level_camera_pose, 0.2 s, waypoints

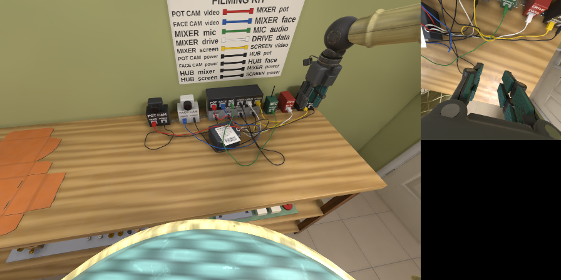R 381 393 555, 1 100 1, 99 -1 15, 42. Base. Head 3 48. Camera 640, 0 75 67, 100 0 0
R595598389501600501599499515042 B500500500 E500500

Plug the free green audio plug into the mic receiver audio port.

R595598388501600500599499515042
